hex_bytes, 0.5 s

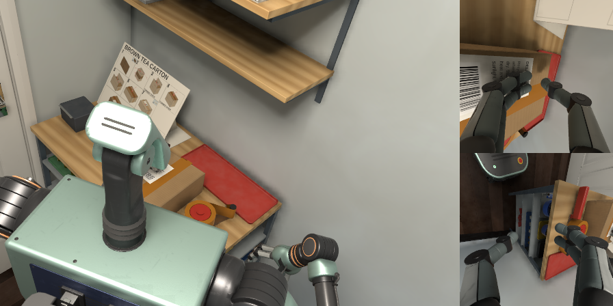R 265 1036 670, -42 86 27, -72 -50 47, 59, tips 0 -39 145, 12 38 147, -12 38 147. L -66 1045 1085, 37 72 59, 38 -69 61, 14, tips 0 16 145, 12 -15 147, -12 -15 147. Base. Camera 1178, 11 67 74, 99 -16 0

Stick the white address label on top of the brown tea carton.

80180280080080080087080080080080080080080080080089E9256C38087F49199C98008C67FF8007067FA8006FF7FB800800800
